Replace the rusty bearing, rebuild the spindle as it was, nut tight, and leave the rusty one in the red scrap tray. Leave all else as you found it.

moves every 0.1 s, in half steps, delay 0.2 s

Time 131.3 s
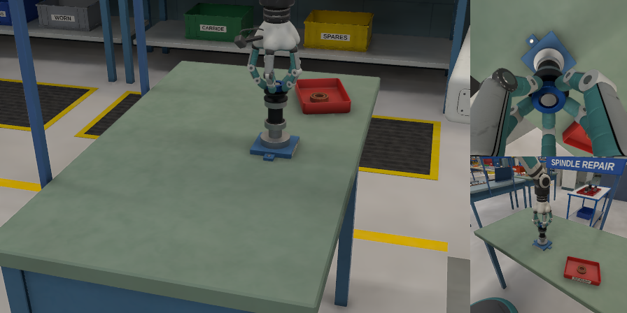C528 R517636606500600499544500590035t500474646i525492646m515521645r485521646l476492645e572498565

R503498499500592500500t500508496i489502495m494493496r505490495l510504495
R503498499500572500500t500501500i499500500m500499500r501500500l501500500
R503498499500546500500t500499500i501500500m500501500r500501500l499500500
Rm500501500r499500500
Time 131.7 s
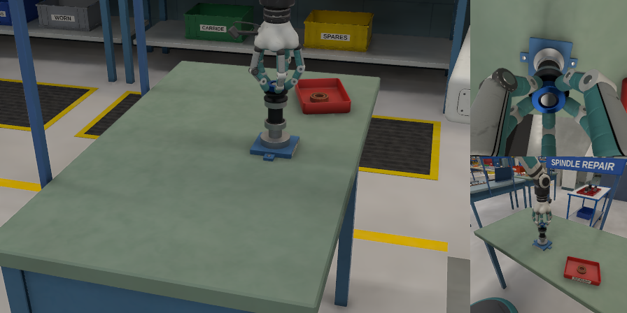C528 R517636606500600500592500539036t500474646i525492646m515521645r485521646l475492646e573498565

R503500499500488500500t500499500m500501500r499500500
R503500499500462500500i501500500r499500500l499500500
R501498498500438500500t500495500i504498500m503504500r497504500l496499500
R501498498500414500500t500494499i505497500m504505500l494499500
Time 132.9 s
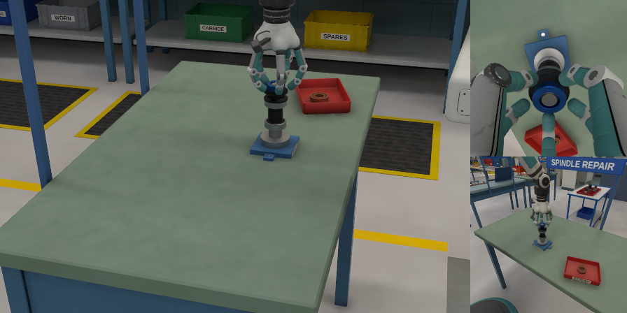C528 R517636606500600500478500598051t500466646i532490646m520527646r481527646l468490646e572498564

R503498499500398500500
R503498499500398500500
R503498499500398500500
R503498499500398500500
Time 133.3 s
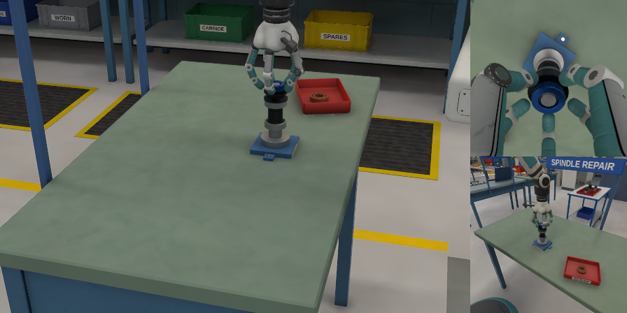C528 R517636606500600500416500554052t500466646i532490646m520527646r480527646l468490646e572498565

R502498501500400500500
R502498501500400500500
R503498499500398500500
R503498499500398500500
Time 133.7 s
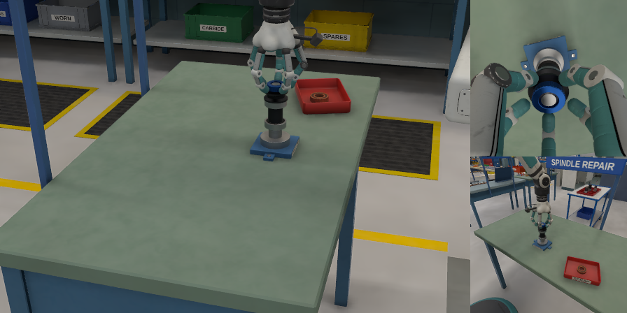C528 R517636606500600500402500479052t500466646i532490646m520527646r480527646l468490646e572498565

R501498498500398500500
R501498498500398500500
R503498499500398500500
R503498499499400502500
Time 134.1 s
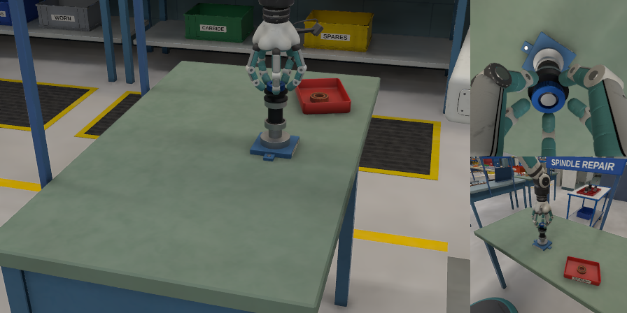C528 R517636606501600500438500422052t500466646i532490646m520527646r480527646l468490646e572498564

R503498499499400502500t500503500i497501500m499498500r501498500l502500500
R502498501502398501500t500505500i496501500m497496500r502497500l504501500
R502498501502408501500m495493500
R503498499500428500500t500505500i496501500m498497500r502497500l504501500
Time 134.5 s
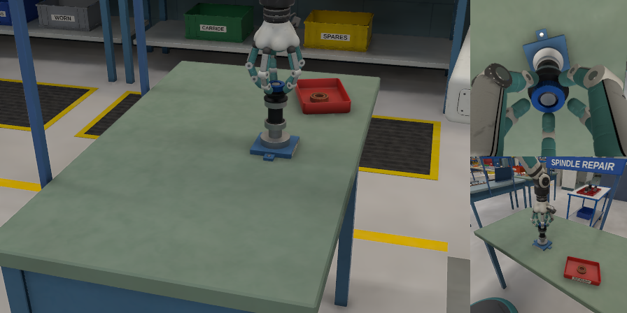C528 R517636606500600500520500402049t500468646i531490646m520527646r481526646l469490646e573498564

R503498499500454500500t500504500i496501500m497497500r502497500l504501500
R503498499500480500500t500501500i496502500m498498500r502497500
Rt500499500r503497500l504501500
Rt500506497i494502497m496494497r504495497l506502497
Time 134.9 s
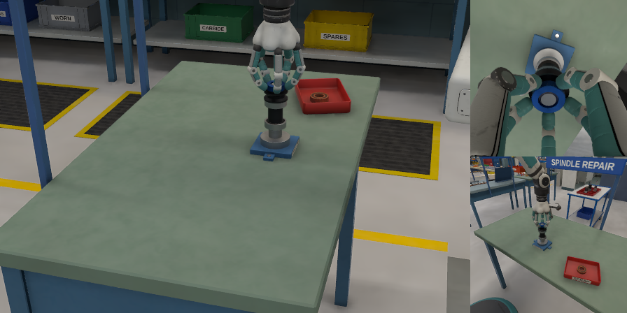C528 R517636606500600500563500422040t500472647i527491646m516522646r483523646l473491646e573498564

Rt500513494i486504493m492488493r509488493l514505493
R503498499500514500500t500518492i479507488m487482488r513483488l521507488
R503498499500536500500t500516493
R503498499500562500500r512484490l519506490
R503496499500584500500
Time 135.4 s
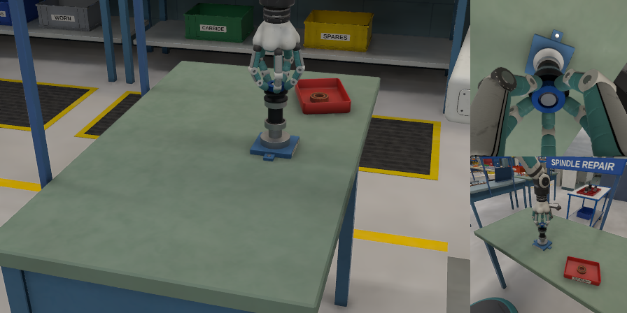C528 R517636606500600500560500420036t500474646i524492646m515520646r485521645l475492645e573498564

R503498499500598500500m487484489
R503498499500602500500
R503498499500602500500
R503498499500602500500
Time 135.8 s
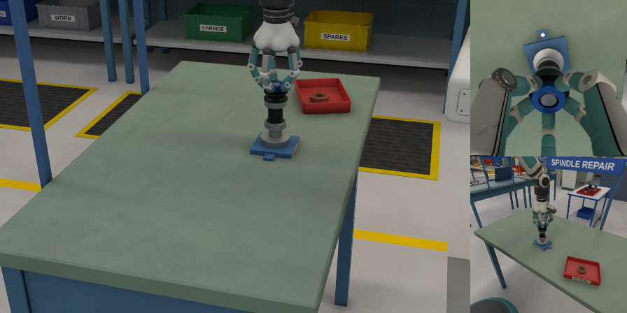C528 R517636606500600500504500400036t500474646i524492645m515520645r485521645l476492645e572498564

R503498499500602500500
R503498499500602500500
R503498499500602500500
R503498499499602502500
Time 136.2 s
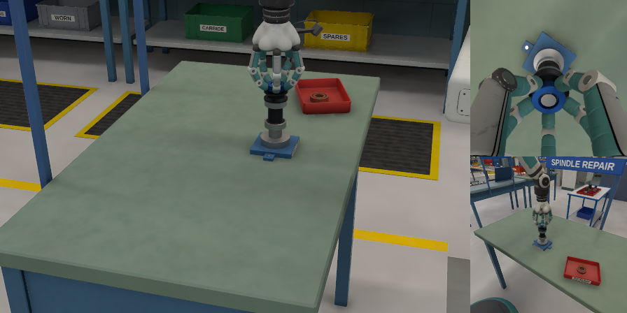C528 R517636606501600500432501426036t500474646i524492645m515521645r485521645l476492645e572498564

R503498499499602502500
R503498499500602500500
R503498499500602500500
R503498499500602500500
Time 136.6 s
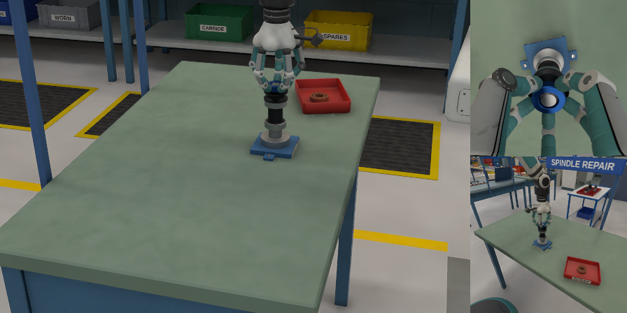C528 R517636606500600500400500496036t500474646i524492645m515521645r484521645l476492645e572498565

R503498499500602500500
R503498499500602500500
R503498499500602500500
R503498499500602500500
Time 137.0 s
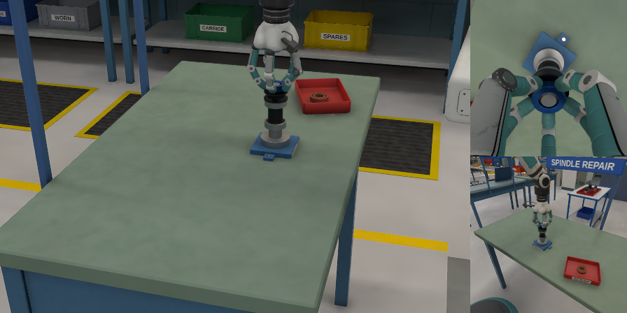C528 R517636606500600500426500567036t500474646i524493645m515521645r485521645l476492645e572498565

R503498499500602500500
R503498499500602500500i481506490m486484489l519504490
R503498499502602501500
R503500499502602501500
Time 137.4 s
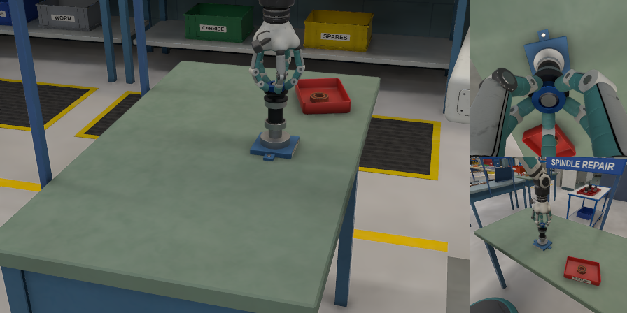C528 R517636606500600499495501600036t500474646i524493645m515521645r485521645l476492645e572499565

R503500499500602500500
R503498499500604500500
R503500499500592500500t500508497i490503496m493492496r507492496l510503496
R503500499500572500500t500501500i499500500m500499500r501500500l500501500
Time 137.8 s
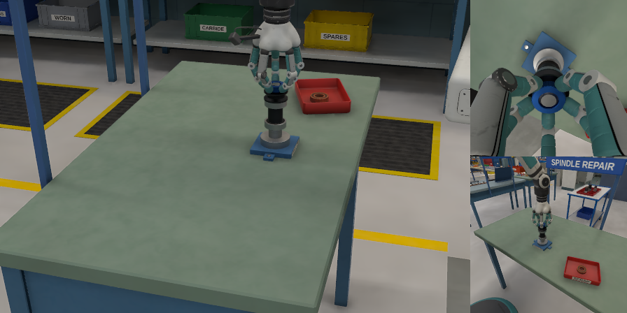C528 R517636606500600500567500574036t500474646i524493645m515521645r484521645l476492645e572498565

R503500499500546500500t500499500i501500500m500501500r500501500l499500500
R503500499m500501500r499500500
R503500499500488500500t500499499i500500499r499500499l500499499
R503500499500462500500i501500500m500501500r499500500l499499500
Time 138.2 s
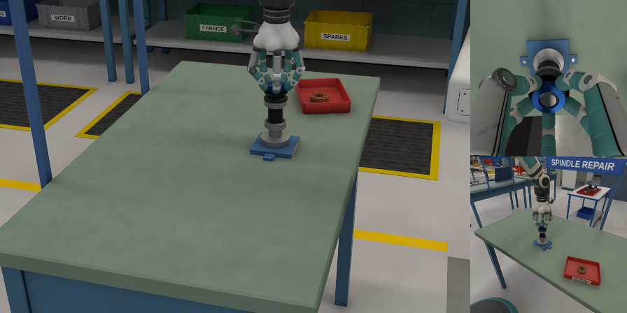C528 R517636606500600500596500527039t500473647i526492646m516522646r484522646l474492646e572498565

R503500499500438500500t500496500i504499500m502503500r498503500l496498500
R503498499500416500500l496499500
R501498498500402500500r499502500l498499500
R500498500500398500500i502499500m502502500r499502500l498500500
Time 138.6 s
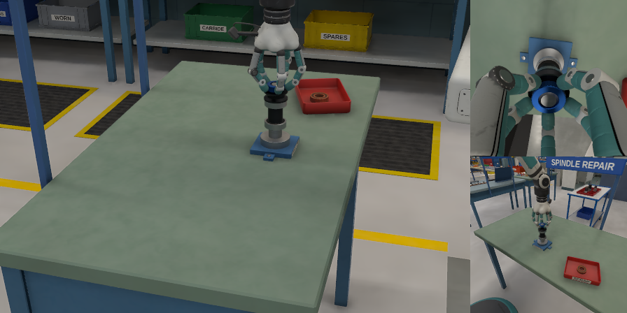C528 R517636606500600500589500545040t500472646i527492646m516523646r483522646l474491645e572499565

R502498501500398500500t500499500l498500500
R502496501500400500500t500499500i501499501r499502501l498500501
R503496499500400500500t500499500
R503498499500398500500
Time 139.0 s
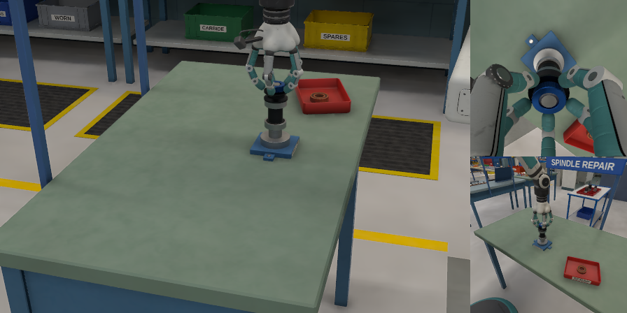C528 R517636606500600500526500596048t500468646i531491646m519526646r481525646l470490645e572499565

R503498499500398500500m501501500
R502498501500398500500
R502498501500398500500
R503498499500398500500
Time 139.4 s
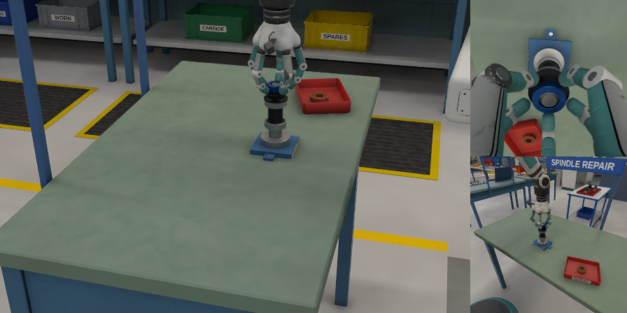C528 R517636606500600500451500587050t500467646i532490647m519527646r480527647l469490646e572498564

R501498498500400500500
R501498498500400500500
R503500499500398500500
R503498499500398500500
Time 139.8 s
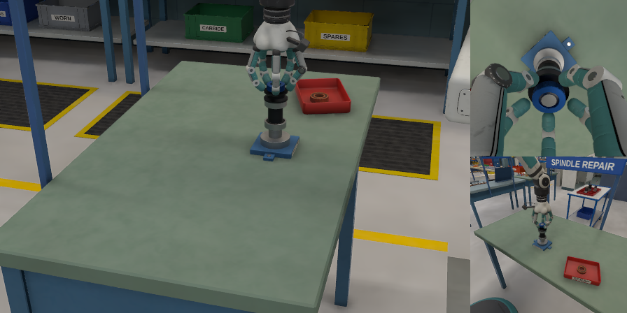C528 R517636606500600500404500527051t500467646i532490647m520527646r480527647l469490646e572498564

R503498499500398500500
R503498499500398500500
R503498499500400500500
R502498501500400500500
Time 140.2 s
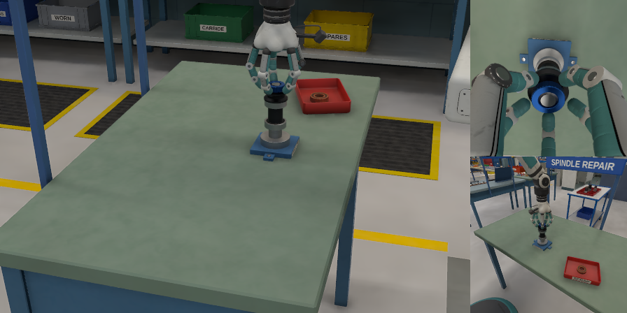C528 R517636606500600500413500451051t500467646i532490647m520527646r480527647l469490646e572498564

R502498501500398500500
R503498499500398500500
R503498499502398501500t500503500i496501500m498498500r502497500l503501500
R501498498502398501500t500506500i495501500m496495500r503496500l506502500
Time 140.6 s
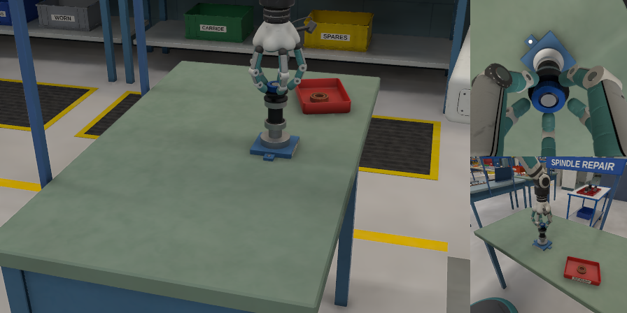C528 R517636606500600500463500407051t500467646i532490647m520527646r480527647l469490646e572498565

R501498498500410500500t500504500i494501500m495492500r503496500l504501500
R503498499500428500500t500504500i494502500m498496500r503496500l505502500
R502498501500452500500t500504500i497501500m497496500r503496500l505502500
R502498501500480500500t500499500m500499500r502498500l502501500
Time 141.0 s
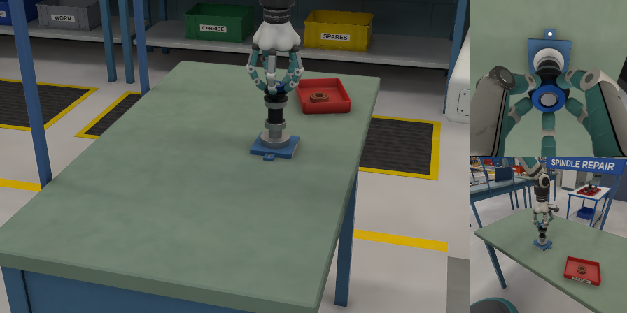C528 R517636606500600500538500408044t500471646i528491647m518525646r482524647l472491647e572498564

Rt500505497i490502495m494492496r505493496l508503496
Rt500510495i484505492m490486492r509488492l514505492
Rt500511495i483505491m490485491r510487492l515505492
R503498499500512500500t500516492i476508486m486479486r514481487l523508487
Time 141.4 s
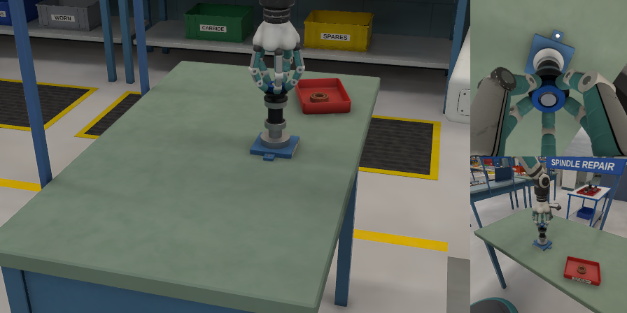C528 R517636606500600500563500422038t500472646i526492647m516522647r484521647l474492647e572498564

R503498499500536500500t500524487i466511477m480471477r520473478l533511478
R503496499500562500500t500525486i466512476m479470476r520472477l534510477
R503496499500584500500r520472477
R503496499500598500500m480471476
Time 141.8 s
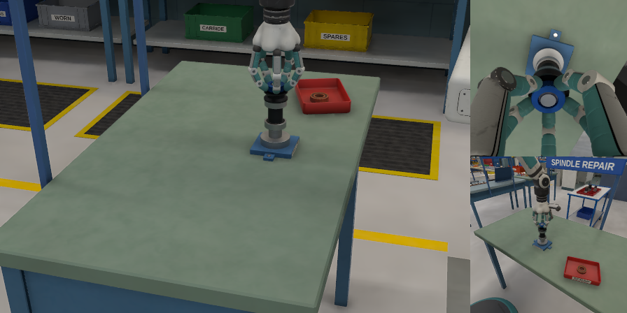C528 R517636606500600500553500415035t500474645i524491646m515520646r486520646l475493646e572498564

R503496499500602500500t500527483i463514472m478468472r522470473l537510473
R503496499500602500500t500530481i460515467m476466468r524467469l540511468
R503496499500602500500t500532478i457516463m475463463r525464464l543511464
R503496499500602500500
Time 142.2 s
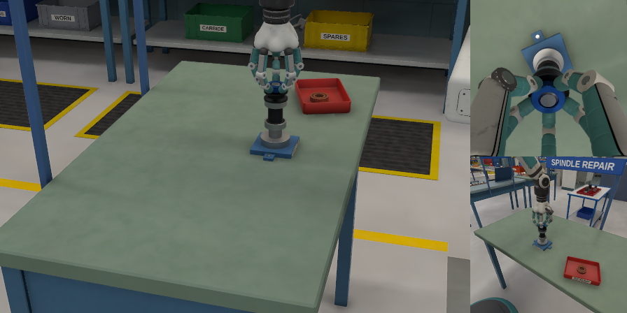C528 R517636606500600500494500400034t500474645i524491646m514520646r486520645l475493646e572498564

R503496499500602500500i458515463
R503496499500602500500
R503496499500604500500
R503496499500604500500
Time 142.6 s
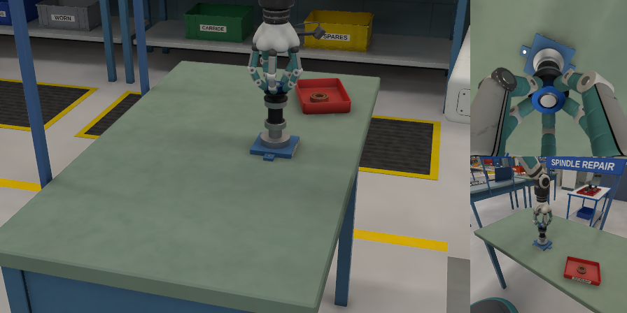C528 R517636606500600500426500433034t500475645i523492646m514520645r486520645l476493645e572499565

R503496499500602500500
R503496499500602500500t500532478i458516462m475462462l543510463
R503498499500602500500
R503498499500602500500
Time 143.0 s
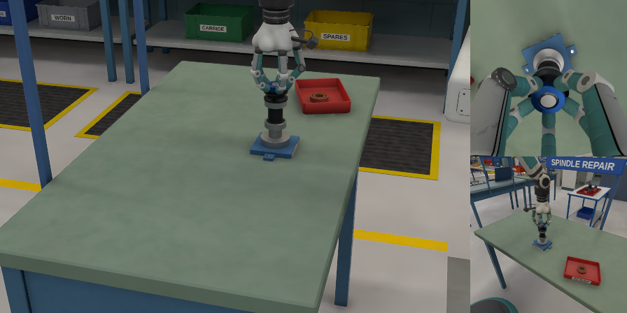C528 R517637606500600500401501516034t500475645i523492646m514520645r486520645l476493645e572499565

R503496499500602500500
R503498499500602500500
R503498499500602500500
R504498498500602500500
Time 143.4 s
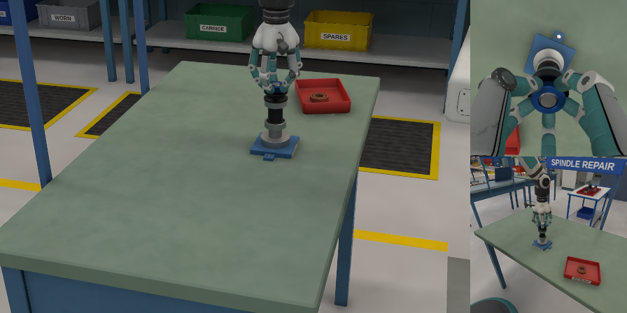C528 R517637606500600500441501581034t500475645i523492646m514520645r486520645l476493645e572499565

R504498498500602500500
R503498499500602500500
R503498499500602500500
R503498499500592500500
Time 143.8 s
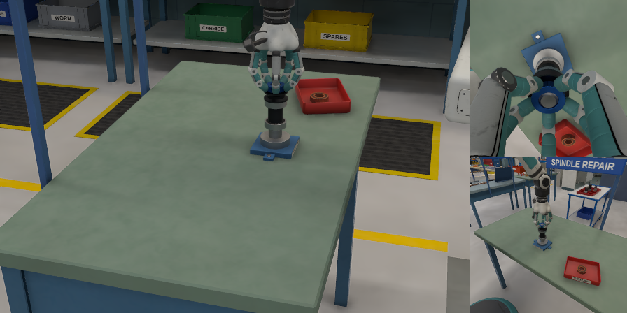C528 R517637606500600500506500600034t500475645i523492646m514521645r486520645l476493645e572499565

R503498499500574500500t500532477i457517461m475462461r525464463l544510462
R501498498500556500500t500530481i460517467m477464467r523466469l541508468
R501498498500542500500t500532477i457519461m474462461r524463464l544508463
R501498498500536500500t500533477i457519460m473462460r523462463l545507462
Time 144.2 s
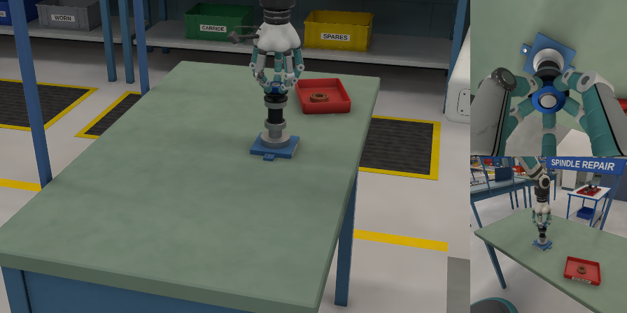C528 R517637606500600500574500567033t500475645i523491646m515520645r487520645l476494645e572499565

R501498498500534500500i457520460m472463460
R502498501500534500500
R502498501500536500500l545505462
R502498501498530499500i458523460r520461464l545502463
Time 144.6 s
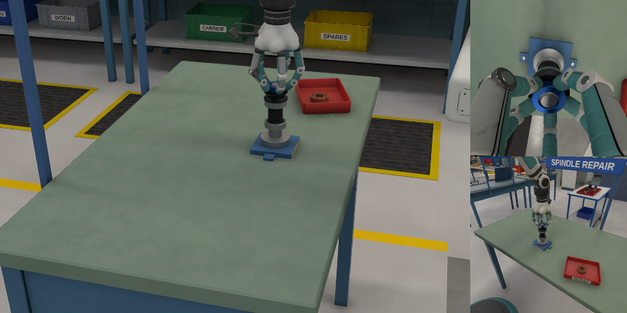C528 R517637606500600500590500543033t500475645i523490646m516519645r488521645l476495645e572499565

Rt500532477i459525460m468466460r517460464l545499463
R502498501500506500500i460527461m466468461r515459465l545496464
hold
Rt500532478i460529460r514458465l546495464
